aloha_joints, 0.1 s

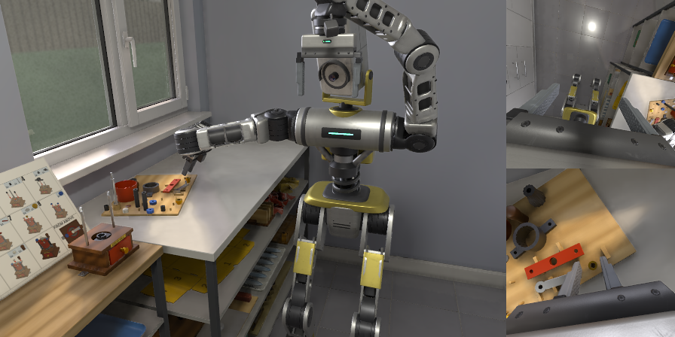R joints 78 56 108 109 127 78 -80, -77 -665 60, 0 -47 -88, -100 0 0, 35. L joints 147 -3 -116 43 -32 115 -134, 403 13 485, 0 0 -100, 0 -100 0, 110. Torso joints 360. Base. Camera 1306 192 624, -88 -35 -33, -36 93 -3
[2.563, -0.051, -2.020, 0.753, -0.550, 2.004, -2.338, 1.00, 1.365, 0.977, 1.889, 1.897, 2.210, 1.369, -1.404, 0.32, 0.360, 0.000, 0.000, 0.000]

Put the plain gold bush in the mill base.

[2.563, -0.050, -2.020, 0.754, -0.550, 2.004, -2.338, 1.00, 1.361, 0.990, 1.952, 1.879, 2.233, 1.320, -1.436, 0.32, 0.360, 0.000, 0.000, 0.000]
